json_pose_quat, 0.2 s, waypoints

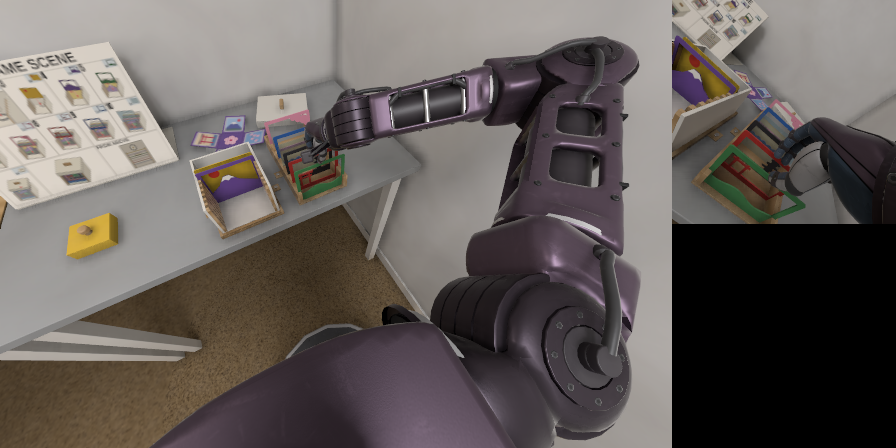R 503 -163 143, 19 1 -98, 98 6 19, 15, tips 12 25 104, 20 54 105, 6 53 106, -8 33 55, -18 33 50. Base. Camera 112 -32 501, 48 -22 -85, -42 -91 0
{"arm": {"position": [0.503, -0.163, 0.143], "rotation": [0.067, 0.681, 0.726, 0.071], "gripper": 0.015, "thumb": [0.012, 0.025, 0.104], "index": [0.020, 0.054, 0.105], "middle": [0.006, 0.053, 0.106], "ring": [-0.008, 0.033, 0.055], "little": [-0.018, 0.033, 0.050]}, "base": [0.000, 0.000, 0.000]}

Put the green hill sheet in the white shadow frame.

{"arm": {"position": [0.501, -0.169, 0.121], "rotation": [0.067, 0.681, 0.726, 0.069], "thumb": [0.013, 0.026, 0.104], "middle": [0.006, 0.054, 0.105], "ring": [-0.008, 0.034, 0.055]}}
